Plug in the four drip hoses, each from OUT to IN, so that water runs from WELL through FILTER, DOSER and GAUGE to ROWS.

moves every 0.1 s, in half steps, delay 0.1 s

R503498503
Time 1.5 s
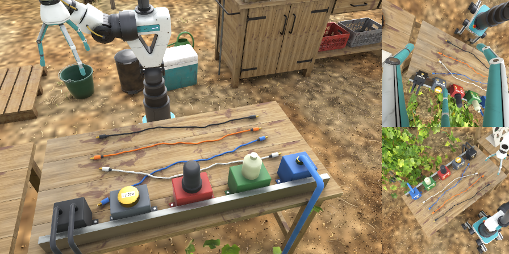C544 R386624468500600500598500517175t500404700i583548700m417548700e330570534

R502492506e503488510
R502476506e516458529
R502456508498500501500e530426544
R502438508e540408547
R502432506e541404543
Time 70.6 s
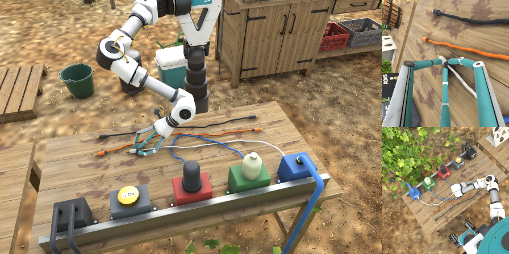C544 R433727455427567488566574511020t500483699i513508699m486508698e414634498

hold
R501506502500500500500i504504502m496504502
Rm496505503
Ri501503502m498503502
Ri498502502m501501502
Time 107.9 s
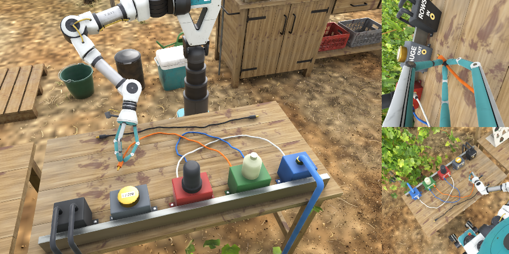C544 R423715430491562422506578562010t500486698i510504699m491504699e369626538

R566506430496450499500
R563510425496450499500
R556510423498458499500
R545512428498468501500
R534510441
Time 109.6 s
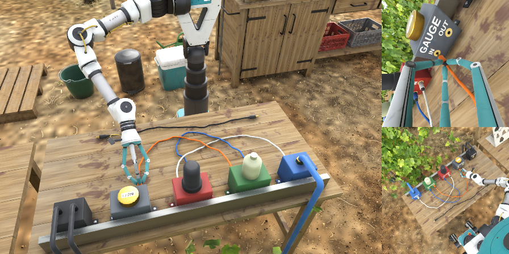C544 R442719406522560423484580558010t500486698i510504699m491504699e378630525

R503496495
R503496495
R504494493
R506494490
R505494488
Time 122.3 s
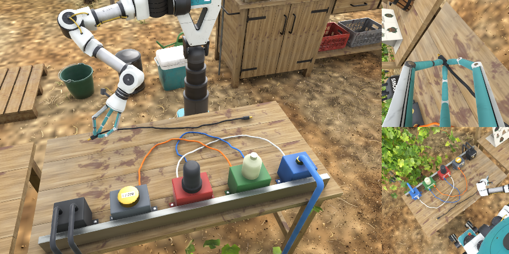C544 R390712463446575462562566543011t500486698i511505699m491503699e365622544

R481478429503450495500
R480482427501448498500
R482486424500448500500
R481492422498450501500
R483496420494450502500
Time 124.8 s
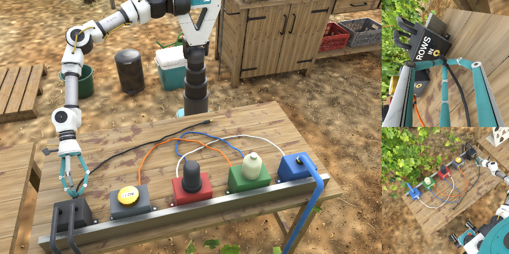C544 R384720393520560422485580558010t500486698i511505699m491503699e374636533

hold
R502496499500494500500
R501496496500488500500
R500496492498482501500
R500494492498482501500
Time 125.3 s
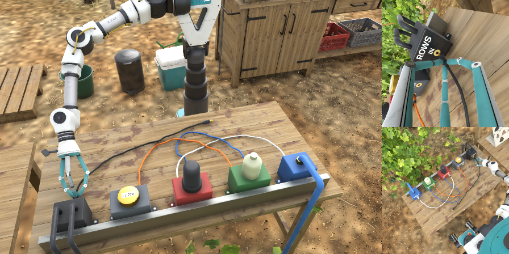C544 R385720392523560423483580557010t500486698i511505699m491503699e374636532

R499496496498486501500
hold
hold
hold
hold
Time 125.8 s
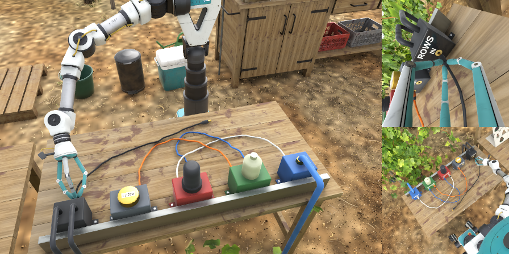C544 R385720391529559424479581555010t500486698i511505699m491503699e377638529

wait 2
R502496501
R504496499
R505496495
R505494495
R504494493i491496497m512498496
R506494490
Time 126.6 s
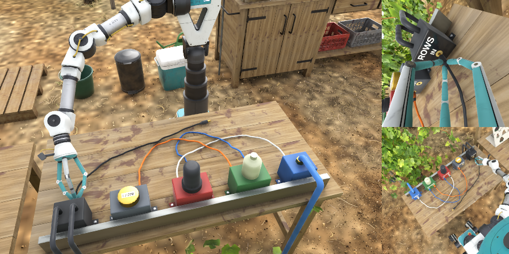C544 R385720390529559425479581555010t500486698i511505699m491503699e377638528

R505494488
R505492488i491494497m512497496
R507492486t500502499i492494497m511496496
R508492485i492493497
hold
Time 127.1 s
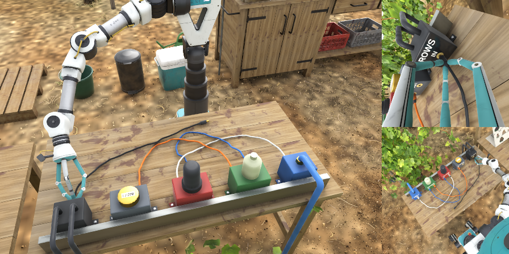C544 R385719388529559425479581555010t500488698i511506699m492505699e379639526

hold
Rt500501500
R505494495
Ri491494496
hold
R505494497
Rm512494495
hold
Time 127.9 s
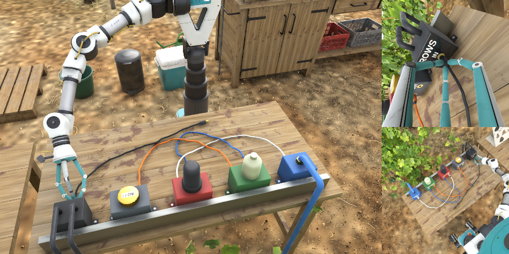C544 R386719387529559425478580555010t500488697i511507698m491505699e380639525

hold
R506492492t500504499i485490494m517491493
R508490485t500506498i483489493m519490492
R509488481
R510488477t500504499i484489494
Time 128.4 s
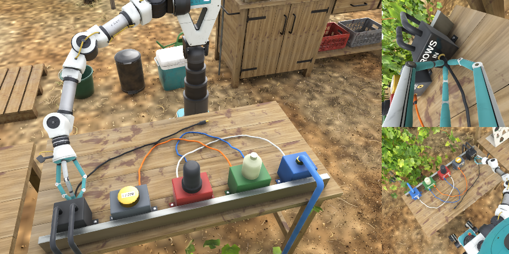C544 R386719387529559425478580555009t500490697i510507698m491505699e381639524

R512486474m519490492
R513486472t500505498i485488494m518489492
R514486474
hold
hold
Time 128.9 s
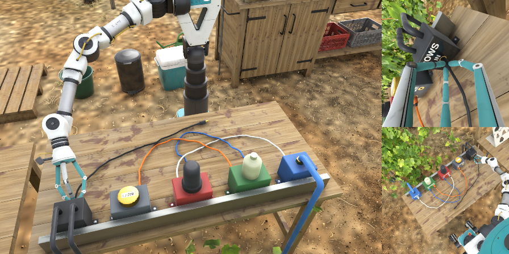C544 R386718384529560425478580556010t500494695i508512698m489509699e383639522

Rm520486492
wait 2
R510490491t500501500i488486495m519487493
R507492496
R507496502t500500501i489486495m518487493
R506496507i489487495
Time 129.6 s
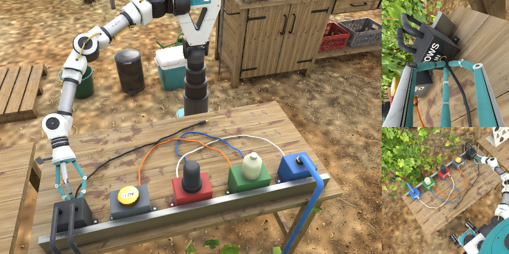C544 R386718385529560425478580556010t500494695i509511698m489508699e383639522

R505498509i489489495m516490494
R503498512t500503499i488491496m515492495
R503498512
Rm514494495
Ri487493495
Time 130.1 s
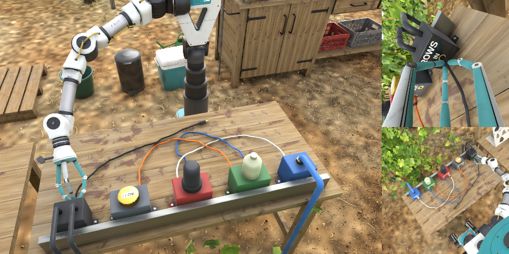C544 R386719386529559425479581555009t500490697i510508699m491504699e381639524

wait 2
Rt500502499i493497498m506498498
Rt500501500i499500500m500501500
Rt500499500i501501500m499501500
Rt500498500i501501500m499501500
Rm499501500
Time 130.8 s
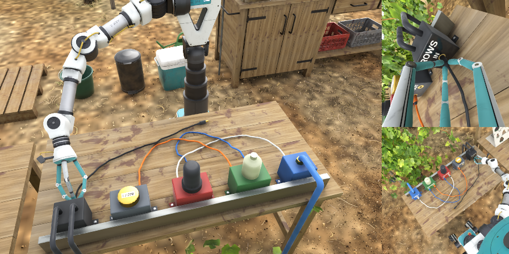C544 R386719386529559424479581555012t500489697i512508699m489505700e381639525

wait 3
Rt500499501i501500500m497502500
Rt500498502
Rt500497502i502500500m498502500
R502494506
hold
Rt500499500
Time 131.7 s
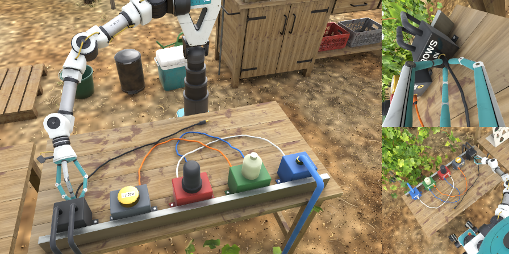C544 R386719387529559425479581555019t500484699i514508700m486508700e381639525

hold
hold
R508482521500496500500
R515466540500488500500t500499500i501500500m499501500
R532454566502474499500
R552454587502462501500t500499500m499501500
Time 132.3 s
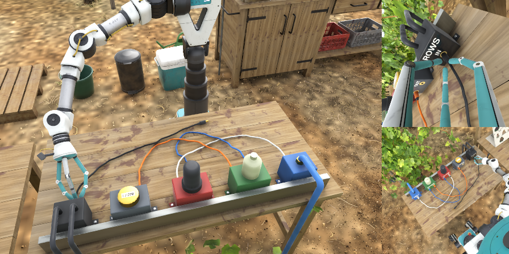C544 R387716390531559426477581554021t500483699i515508700m485508700e378637527

R573460601502456501500
R584468606502452501500t500499500i501501500m499501500
R593474606502452501500
R596480605504454501500
R600484604502454501500
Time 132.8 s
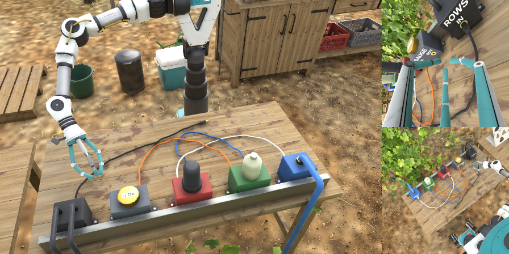C544 R404710411551561439460579546024t500482699i516509700m484509700e369629538

R602486601502456501500t500499500i501501500m499500500
R603490599502456501500
R603492599502456501500t500499500
R603494599502456501500
R605496598502458501500t500498500i501500500m499501500
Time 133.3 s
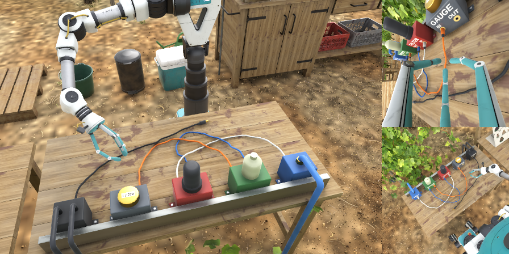C544 R425708432566563458446578532026t500481699i517510700m483509700e365626545

R609498597502458501500
R608500595502458501500t500499500
R608504595502458501500e507500486
R608506595501458502500e508500483
R610506593501458502500e511502478
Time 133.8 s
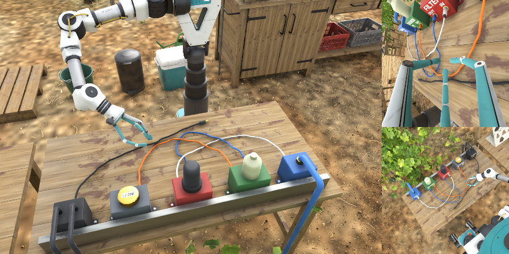C544 R448709454574564480438577516029t500479699i518510700m482510700e365625546

R610508593501458502500e515510471
R612510592501458502500e519510464
R612512592501458502500
R614514592501458502500
R611520590501456504500
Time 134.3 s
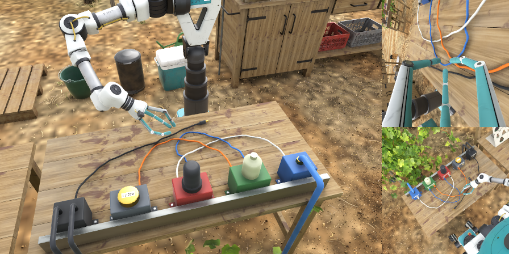C544 R471711474576565502435576497029t500479699i518510700m482510700e368626540

R611524588501456504500
R610528586501456502500
R597532575499462502500e553524434
R580532559499468502500
R557530541
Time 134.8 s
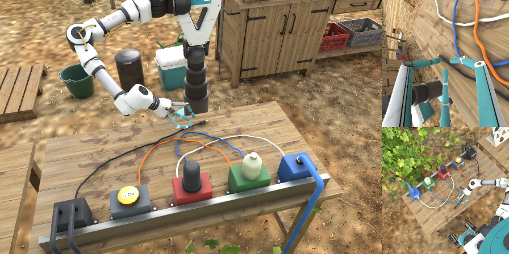C544 R492718492570567525437575478029t500479699i518510700m482510700e377631527

R538526527500490500500
R519518518
hold
hold
hold
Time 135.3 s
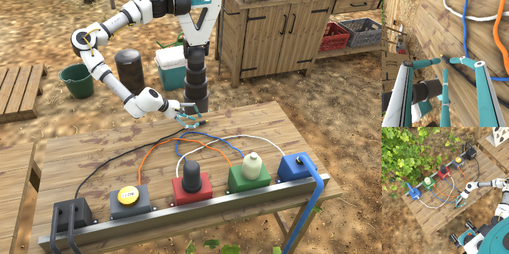C544 R498722497569567529439575474029t500479699i518510700m482510700e382634521

R502496501
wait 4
R501500502
R500500500
hold
hold
hold
R510514506t500503500i498499500m502499500
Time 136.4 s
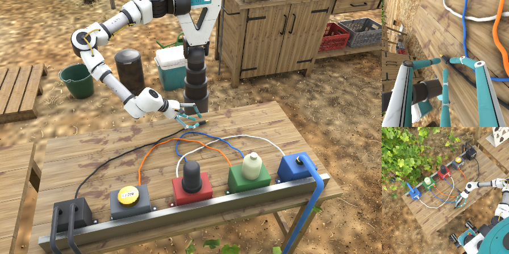C544 R498722497569567529439575474029t500479699i518510700m482510700e382634521

R514530507499498502500t500503499i495497498m505497498
R517538508t500507498i490494497m511494497
R514534507t500501500i500500501m500500501
R510524508500500500500m496502501
R505516505i505503501
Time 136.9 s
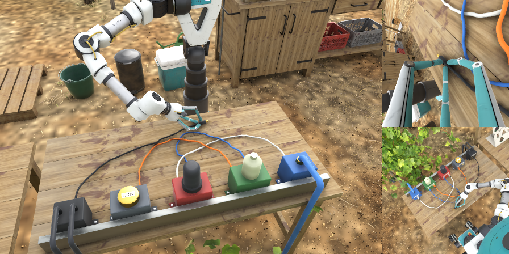C544 R500728497568567530438574473014t500484698i511506698m489506698e385637519

hold
Ri504505502m496505502
Rt500499500i498502502m501502502
Rm502502502
Ri497502502m503502502
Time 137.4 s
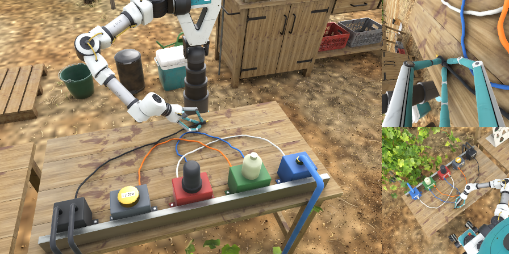C544 R501729497568567529439574473017t500481699i512504698m487504698e385638519

Ri496502501m504502501
Ri499504501m500504501
Rt500504499i495501499m505501499
Rt500509498i490498497m510499497
hold
hold
Rt500507498m509498497
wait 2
R503500503
R501492504
R501476504
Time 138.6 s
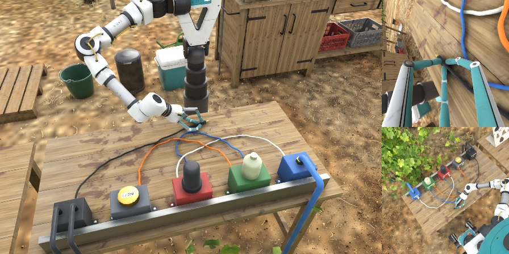C544 R501729497568567529439574473013t500482699i509502699m490502698e385638519

R501460504
R501462504t500504499i490495495m509496496
Rt500503499i489495495m510496496
hold
R502496501i490496496
